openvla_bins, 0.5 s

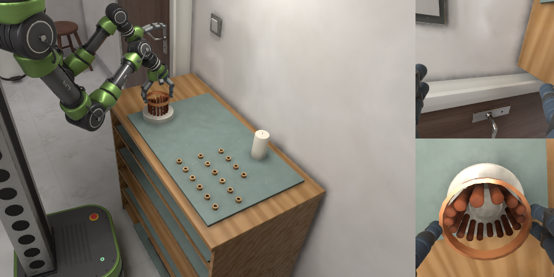R -216 -182 1554, -7 78 62, -92 20 -34, 99, tips 0 -58 145, 12 58 146, -12 58 146. L -233 -449 1639, 74 0 67, -37 84 40, 126, tips 0 75 145, 12 -74 147, -12 -74 147. Base. Camera 1825, 6 -77 -63

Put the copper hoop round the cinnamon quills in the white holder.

126 152 147 128 128 128 170 128 128 128 128 128 128 128 128 128 128 128 128 128 128 128 255 128 128 128 128 128 128 128 128 128 128 128 128
